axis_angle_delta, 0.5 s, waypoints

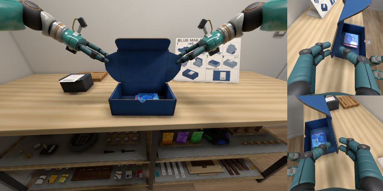R 622 -153 176, 18 80 -58, 97 -23 -1, 19, tips 0 -19 145, 12 18 147, -12 18 147. L 623 158 180, 17 -80 -57, -98 -21 0, 19, tips 0 17 145, 12 -19 146, -12 -18 147. Base. Head 0 30. Camera 199 0 248, 87 0 -50, 0 -100 0

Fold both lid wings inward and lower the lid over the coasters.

right position: 0.0 0.0 0.0; gripper: 0.3; thumb: 0.0 0.7 0.0; index: 0.0 -0.9 0.0; middle: 0.0 -1.0 0.0
left position: 0.0 0.0 0.0; gripper: 0.5; thumb: 0.0 -0.9 0.0; index: 0.0 0.7 0.0; middle: 0.0 0.4 0.0
base: 0.0 0.0 0.0
